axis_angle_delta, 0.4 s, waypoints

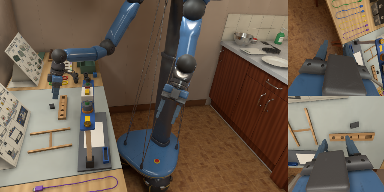R 671 -202 148, 21 -6 -98, -38 -92 -3, 60. L 540 466 313, 56 14 -81, 47 -87 18, 51. Base. Camera 1109 849 813, -64 -57 -52, -70 71 8

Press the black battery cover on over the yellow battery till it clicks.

right position: -1.0 -9.9 -9.7; rotation: -0.45 -0.74 0.50 8.6
left position: 0.0 0.0 0.0
base: 0.0 0.0 0.0
